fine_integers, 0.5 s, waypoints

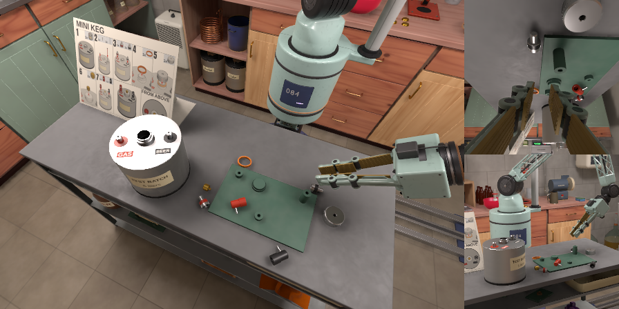R 562 172 123, 5 -76 -65, 99 -3 11, 27. Camera 960 50 671, -53 -22 -82, -40 92 1
56204,17241,12342,17515,16059,-6928,2724

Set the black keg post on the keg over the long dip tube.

54812,22898,8186,16412,16505,-8439,2723
